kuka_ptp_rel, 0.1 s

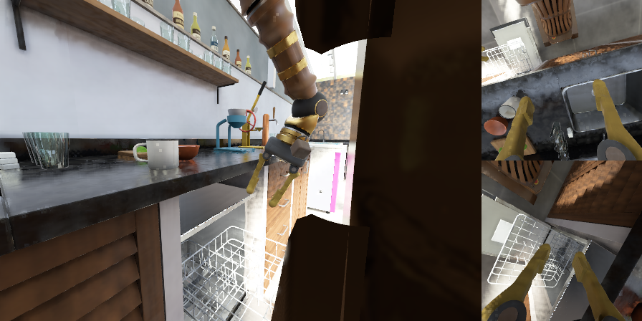R joints 137 0 -61 139 83 -65 -51, 281 -399 698, 36 27 -89, 88 21 42, 40. L joints 150 -11 47 52 -15 -99 44, 428 -41 1005, 0 1 -100, 0 100 1, 100. Torso joints 283. Camera 137 -78 822, 53 -83 -14, -84 -54 1

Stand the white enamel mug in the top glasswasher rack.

R: PTP_REL {A1 1.06, A2 -2.80, A3 -0.84, A4 -3.45, A5 -4.90, A6 -3.39, A7 6.42}
L: PTP_REL {A1 -0.02, A2 -0.04, A3 0.00, A4 -0.13, A5 0.00, A6 -0.09, A7 -0.01}
